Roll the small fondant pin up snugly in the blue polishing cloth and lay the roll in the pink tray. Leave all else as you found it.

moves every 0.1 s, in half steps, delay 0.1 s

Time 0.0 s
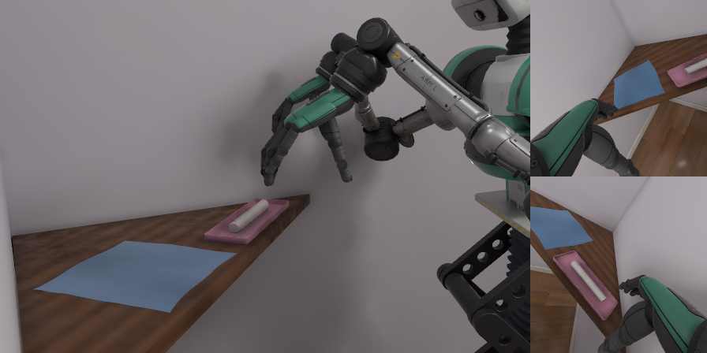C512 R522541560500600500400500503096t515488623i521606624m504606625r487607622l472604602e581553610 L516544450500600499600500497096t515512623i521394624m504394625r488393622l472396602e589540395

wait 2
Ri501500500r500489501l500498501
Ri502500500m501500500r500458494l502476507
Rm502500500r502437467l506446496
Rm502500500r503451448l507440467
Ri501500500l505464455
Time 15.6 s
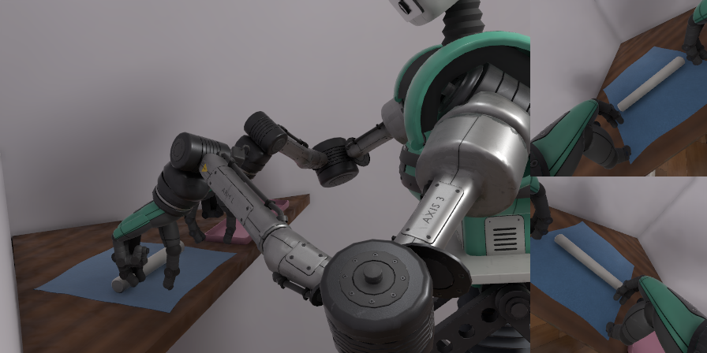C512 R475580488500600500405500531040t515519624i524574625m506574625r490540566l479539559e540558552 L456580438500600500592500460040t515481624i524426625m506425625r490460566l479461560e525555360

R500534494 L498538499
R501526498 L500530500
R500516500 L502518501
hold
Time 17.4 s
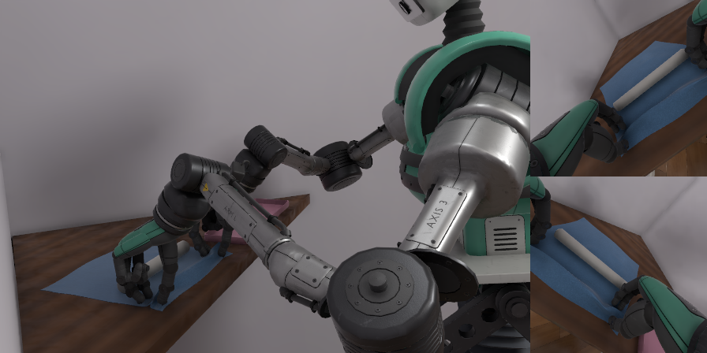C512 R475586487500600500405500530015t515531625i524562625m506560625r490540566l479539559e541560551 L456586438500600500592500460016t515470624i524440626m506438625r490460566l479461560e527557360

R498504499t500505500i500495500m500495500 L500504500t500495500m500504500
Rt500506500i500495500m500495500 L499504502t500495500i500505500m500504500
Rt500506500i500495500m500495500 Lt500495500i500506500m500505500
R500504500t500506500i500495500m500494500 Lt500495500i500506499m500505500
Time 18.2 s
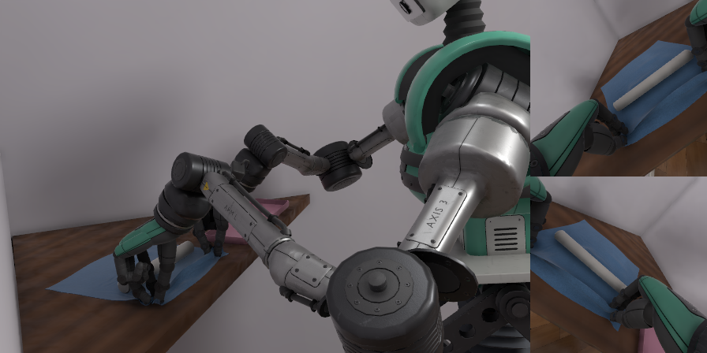C512 R475585487500600500405500531000t515538626i525552626m507551627r490540566l479539559e541560551 L456586439500600500592500460000t514463626i524451625m506448626r490460566l479461560e526557361

R497498501t503533487i495485494m498484491r500500497l501500497 L496498501t502482494i498507497m500506496r500500499l500500499
R492488504t505541481i494482491m497480488 L493488502t504470488i496512495m499510493r500500497l500500497
R490482505i494483492r500500497l501501497 L491480503t505462482i494515493m498514491l501500497
R492480504m498480488r500500497 L492478504i494514493r500500497
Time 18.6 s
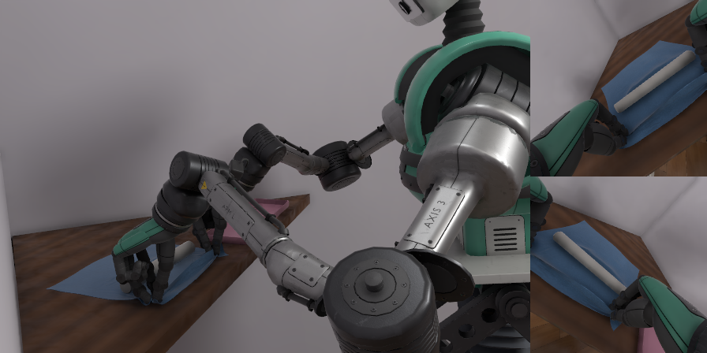C512 R474584487500600500405500531000t514541626i525548625m506551627r490540563l479539557e541560551 L455586439500600500592500460000t514461625i524454624m507450625r490460565l478461559e526557361

R497486503i494483492r500500497l500500498 L497486501i494512494r500500497l501499498
R499492502r500500497l500500498 L498492499500502500500i494513493r500500497l500500498
Rr500500497l500500498 Li495515493r500500497l500500498
Rl500501498 L498500499500500500500r500500497l500500498
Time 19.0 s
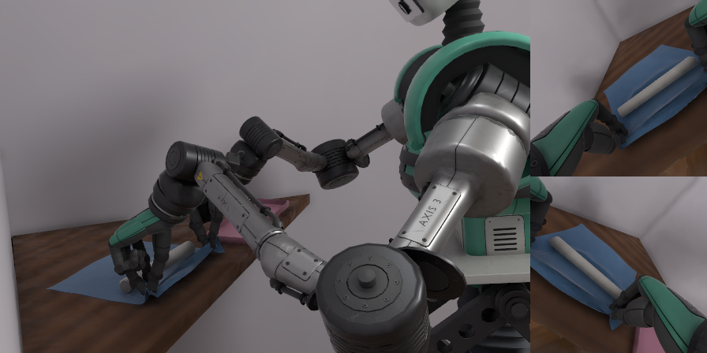C512 R473582488501600500405501531000t514541626i524549625m506551627r491540560l479540554e540559550 L454583440500600500592500460000t513459625i523453625m507450625r490460561l479460555e524557362

Rr499501498 Ll500499498
Rl500501499 Lr500499498l500499498
Rr500501499l500501499 Ll500499498
Rr500502499 Lr500499498
R497498501l500501499 L500498500r499499499l500499499
R490488505 L486488504r499499499
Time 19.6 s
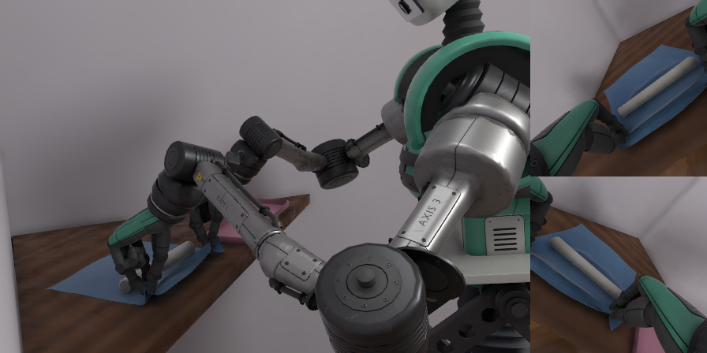C512 R473581488500600500405501531000t514541626i524549625m506551627r490541557l478541551e540559550 L454583440500600500592500460000t513459624i523453624m507450625r490459557l478459552e524557362

R478476508r500501499 L471478511r500498499
R469476511 L461478516
R461482514 L456482517
R459490516 L454488516
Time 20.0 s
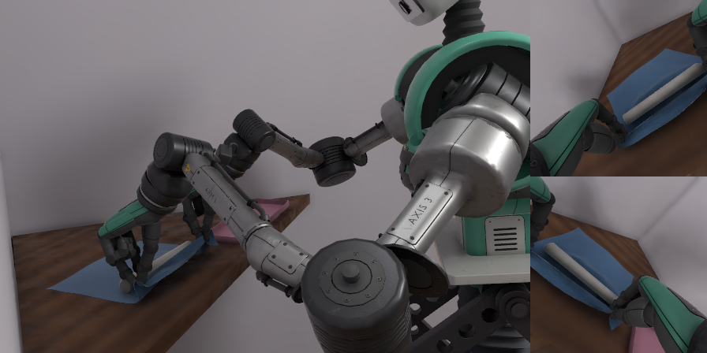C512 R468578489501600500405501531000t514541626i524549625m506551627r490543556l478542551e537556549 L448579442501600500592499460000t513458624i523453624m507450625r490457556l478458551e519556368

R461498514e489484501 L454494516
R468506513 L457500515
R475514511 L461506514
R485512506 L471516511
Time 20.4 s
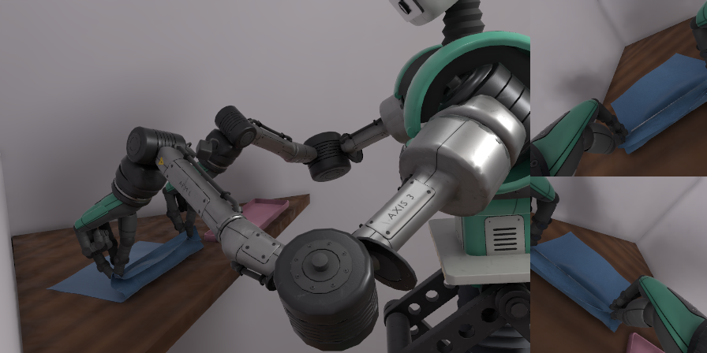C512 R461577492501600500405501531000t514541626i524549625m506551627r490543556l478542551e535554549 L440578445501600500591499460000t513458624i523453624m507450625r490457556l478458551e514556373

L480522508
L489518503
R502502501
hold
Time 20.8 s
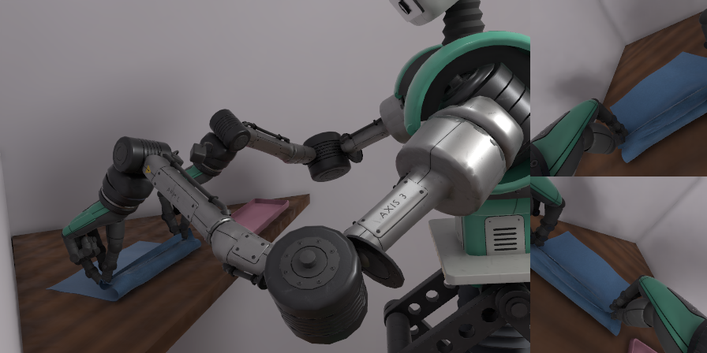C512 R459579493501600500405501531000t514541626i524549625m506551627r490543556l478542551e535554549 L435581447501600500591499460000t513458624i523453625m507450625r490457556l478458551e513557377

hold
R499502502t505536483i495485493m498482489r500500501l500500501 L498500499t506470485i496513494m498513492r499500500
R497502501t503519492i499499499m499494494r500499502 L496500499t504484493i499502499m499503496r499500503l501502502
R495502503t501498498i500509500m500508498r500498505l501499504 L494500500t503504499i501489501m500491499r500502508l501502506
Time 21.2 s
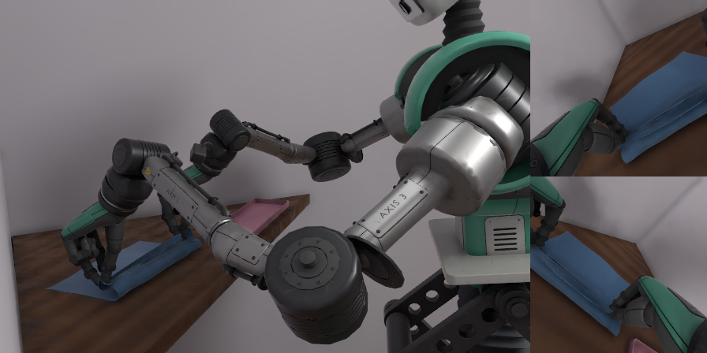C512 R459579493500600500405501531000t514541626i524550626m506552627r490542557l478542551e535554549 L435582447501600500591499460000t513458624i523453625m506449625r490457557l478459552e513557377

R495502503t501488499i499510500m500513499r500498508l501496506 L493498502t502513500i501483502m500487500r500502506l501502507
R492500504t501485499i499513499m501512499l501498506 L493498502t503515501i500484501m500488501r500501503l500501505
R492494504t500489500i500509500m500507500r500500504l500499504 L492494504t501510501i500490499m500493501r500500502
R495472503t500496500m500502500r500500502 L495476503t500503500i500497499m500499500r500500502l500500502
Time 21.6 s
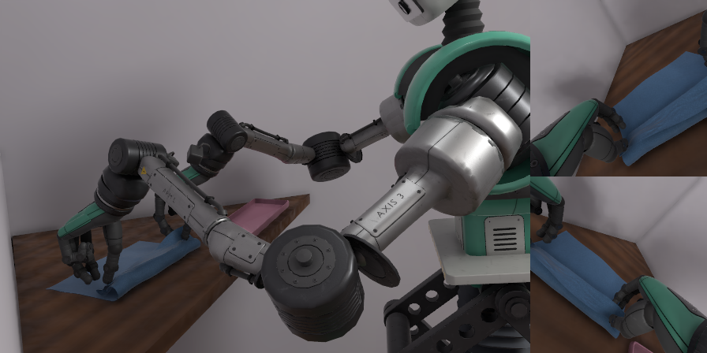C512 R457579494501600500405501531020t515529624i524564625m506565625r490540565l479539558e535554549 L433581447501600500592499460021t515471624i523435626m506435626r490459563l478461559e512556378

R497450503i500501500l500500501 L501456503i500500499r500500502
R498448518t500501500i500499500m500499500 L511450506503500503500i500501500r500500502
R498464537500502500500 L524458510506498508500
R497484565 L547478518509498518500
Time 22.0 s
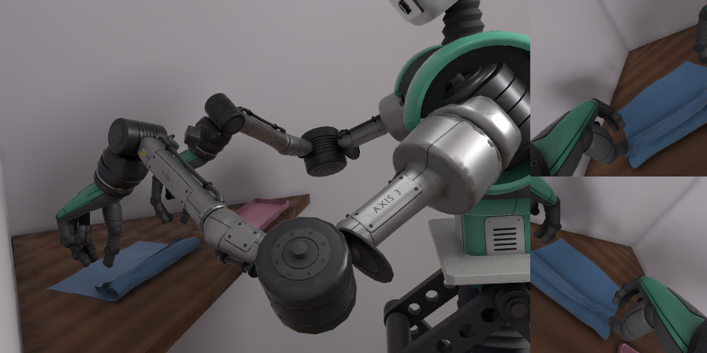C512 R456570497500600500405500531020t515529624i524564625m506564625r490540566l479539559e534550550 L435573449498600502592503460020t515471624i524436625m506436625r490459566l478461560e511555378

R495496583500504500500 L567496527511496525500
R495504591500504500500 L578504530514496528500
R495504591502504501500e535490547 L580504531516496528500e551526462
R495504591502504501500 L580504531516496527500
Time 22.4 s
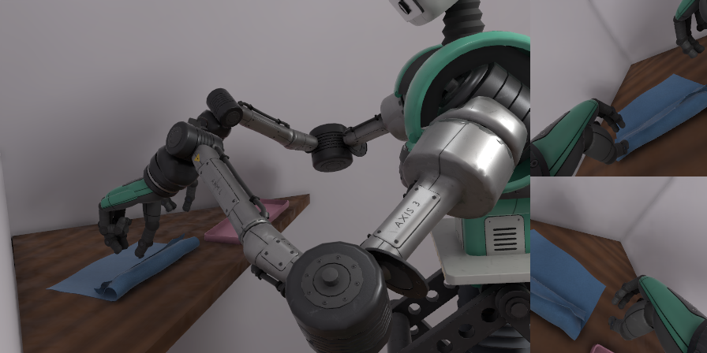C512 R455570513500600500406500533019t515530624i524564625m506564625r490540566l479539559e539550557 L447572454481598509591521463020t515471624i524436625m506436625r490459566l478461560e518559372

R495502585500504500500 L580506531515496526500
R498504556 L580506533514496528500
R499500523500502500500 L572504530515496526500
L547502518509498516500
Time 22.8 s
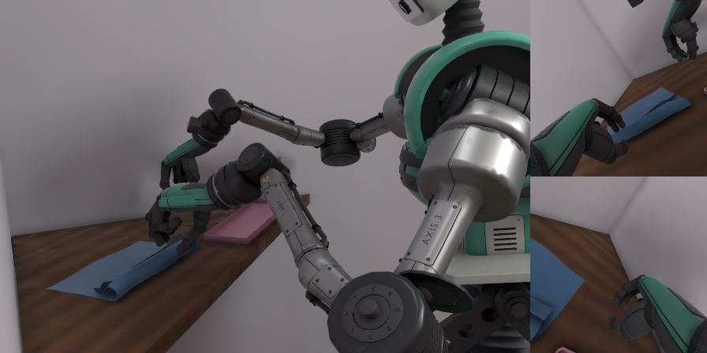C512 R455571527501600500406501535019t515530624i524564625m506564625r490540566l479539559e545548565 L464573462460589520584545470020t515471624i524436625m506436625r490459566l478461560e532567367

L517502506
R501500498
hold
L500498500
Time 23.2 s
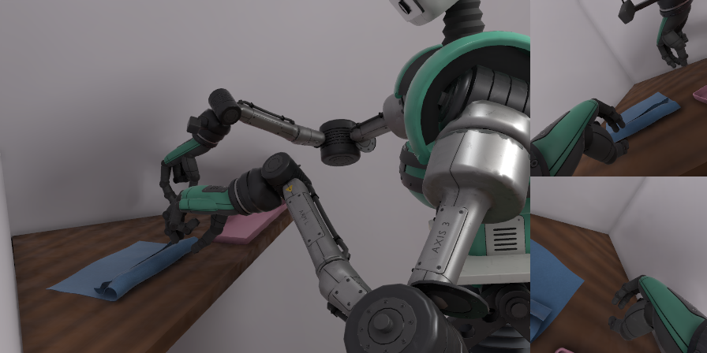C512 R455570527500600500406500535019t515530624i524564625m506564625r490540566l479539559e545548565 L467573462457588521583547471020t515471624i524436625m506436625r490459566l478461560e533568367

hold
Lt504498501i501495501m500499500
R500500500 Lt527486497i502478501m500488503r500502506l501500501
Lt546468485i503448492m500454503r498492534l500500514
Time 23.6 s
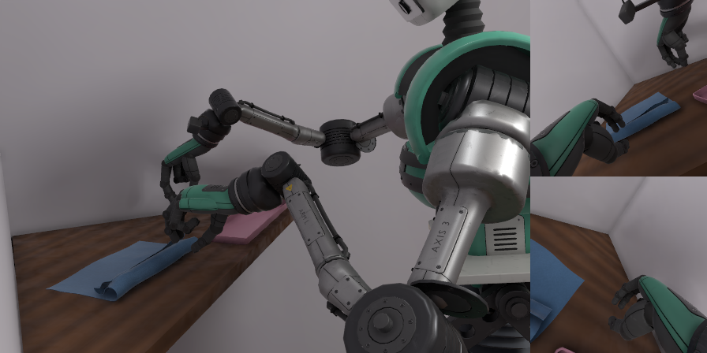C512 R455570527500600500407500536019t515530624i524564625m506564625r490540566l479539559e545548565 L467573462457588521583547471021t518470625i524432626m506435625r490459566l478461560e533568367

Lt544452469i502436478m499428488r494449553l492479540
L500500500t519445458i500453476m498433476r492405529l482436536
Lt495456465i499477483m498460475r493414498l481420507
Lt487475480i500492493r500454482l489446488
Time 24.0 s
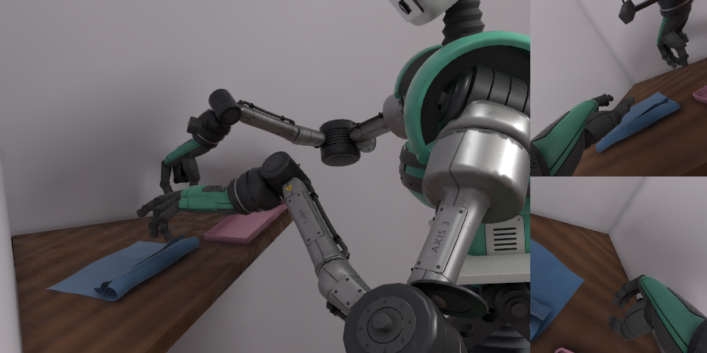C512 R455571527500600500407500536019t515530624i524564625m506564625r490540566l479539559e545548565 L466573462457588521583547471037t570413586i526365605m505356612r482387619l465417606e533568367

Lt490492495i501494493m500494494l498481487
Lt494497499r501492493l501495494
L500522500500502500500r500493493l500495494
L499562497500504500500m500499498
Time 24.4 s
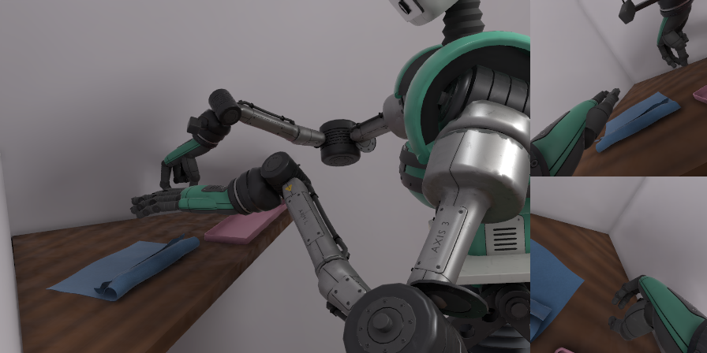C512 R455571527500600500407500536019t515530624i524564625m506564625r490540566l479539559e545548565 L466573462457588521583547471030t556397575i527357597m505346602r483359601l460381588e533568367

L499592496500506500500l500498498
L497600495502506501500e533506484
L499590497m500499498e527506490
L501570498500502500500m500498497
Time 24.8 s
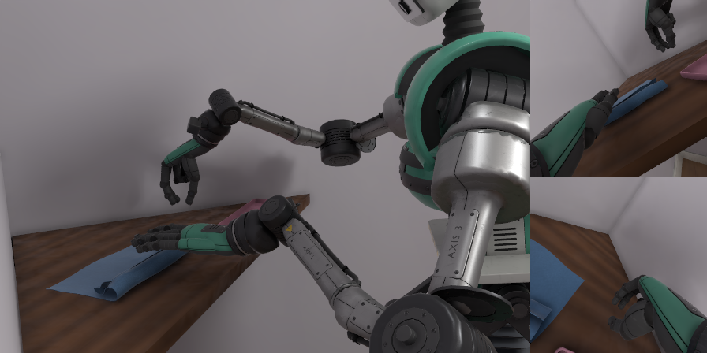C512 R455571527500600500407500536019t515530624i524564625m506564625r490540566l479539559e545549565 L466591462458588523582547468029t555396575i527357597m505348604r483355598l460378585e539570364

L487544506
L461520516m500497497
L439508526m500499498
L431504530501498498500m500499497
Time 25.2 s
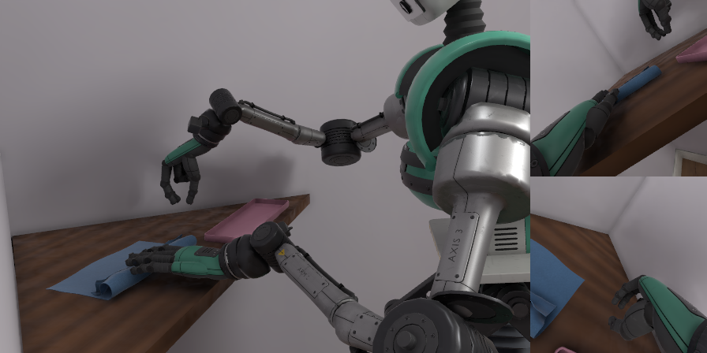C512 R455570527500600500407500536019t515530624i524564625m506564625r490540566l479539559e545548565 L461599464458588523581548467030t555396575i527357596m505346601r483354596l460377585e540572366

L431500530m500500499
L434500528m500501501r499501502
L434500526501498498500r499501501l500502503
L434502526e458494545
